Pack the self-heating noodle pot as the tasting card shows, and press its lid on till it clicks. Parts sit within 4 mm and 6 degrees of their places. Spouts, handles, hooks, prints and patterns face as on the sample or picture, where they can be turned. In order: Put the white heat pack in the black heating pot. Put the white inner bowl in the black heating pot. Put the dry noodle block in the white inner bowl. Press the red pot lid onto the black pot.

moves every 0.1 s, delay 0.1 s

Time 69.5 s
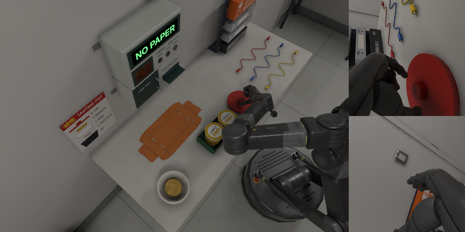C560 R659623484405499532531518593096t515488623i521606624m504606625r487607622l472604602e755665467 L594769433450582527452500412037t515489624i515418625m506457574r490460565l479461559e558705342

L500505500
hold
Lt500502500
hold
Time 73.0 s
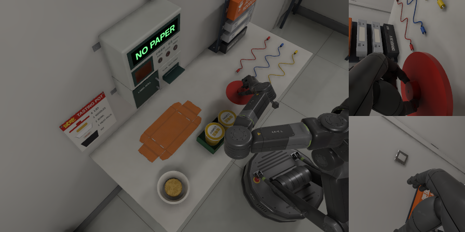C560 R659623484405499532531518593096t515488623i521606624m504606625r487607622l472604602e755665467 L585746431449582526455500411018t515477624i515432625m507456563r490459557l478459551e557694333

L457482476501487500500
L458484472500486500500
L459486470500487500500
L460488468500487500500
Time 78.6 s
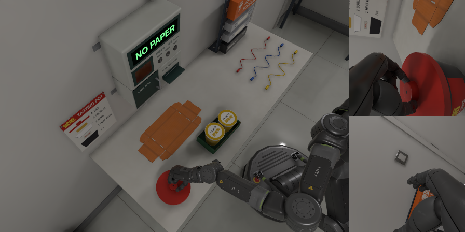C560 R659623483405499532531518593096t515488623i521606624m504606625r487607622l472604602e755666467 L498754312463583458574500433020t512478624i515431625m507455563r490457556l478458550e593685273

L510465503t499502500i500498500
L520463505t501506500i500493500m500501504r500501502l500500502
L529466507t502510500i500488500m500500506r500501506l500501503
L535473508t503515500i500483500m500500506r500501505l501502506
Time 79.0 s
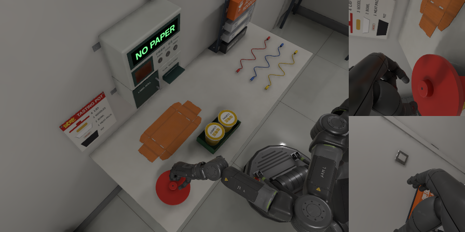C560 R659623483405498532531518593096t515488623i521606624m504606625r487607622l472604602e755666467 L502742312463583458574499433024t511481624i514428625m507456564r490458556l478458551e598680271

L537479509t502517500i500481500m500500506l500501503e525494489
L532487508t502518500i501481500m500501505r500500502l501502504e521498491
L524493507t501518499i501485500m500501504r500500502l501501503e515499494
L513497504t501513498i501488498
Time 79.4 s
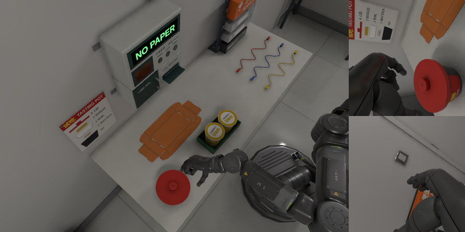C560 R659623483405498532531518593096t515488623i521606624m504606625r487607622l472604602e755665467 L517733315463583458574499433053t514500625i515406625m507456572r490459561l478460556e608677266

Lr500500502
Li500497499m500500501r500500502l500500502
Lt500501500r500500502
Lr500500502
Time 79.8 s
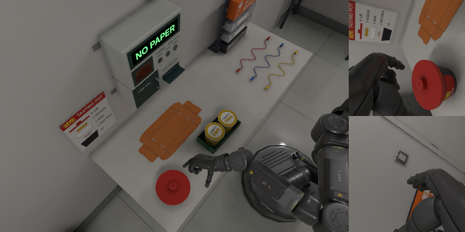C560 R659623483405499532531518593096t515488623i521606624m504606625r487607622l472604602e755665467 L520732316463583458574499433071t515512623i515395623m507457574r490459564l479461558e610676266

hold
hold
hold
hold
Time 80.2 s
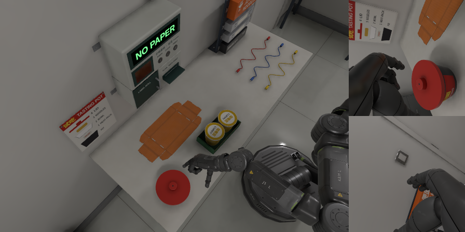C560 R659623483405498532531518593096t515488623i521606624m504606625r487607622l472604602e755665467 L520732316463583458574499433072t515513623i515394624m507457574r490459566l479461560e610676266

hold
hold
hold
hold
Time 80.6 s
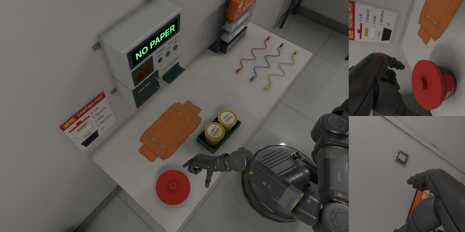C560 R659623483405498532531518593096t515488623i521606624m504606625r487607622l472604602e755665467 L520732316463583458574499433072t515513623i515394624m507457574r490459566l479461560e610676266

hold
hold
hold
hold
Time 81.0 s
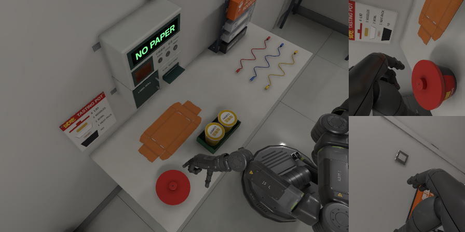C560 R659623483405498532531518593096t515488623i521606624m504606625r487607622l472604602e755665467 L520732316463583458574499433072t515513623i515394624m507457574r490459566l479461560e610676266

done
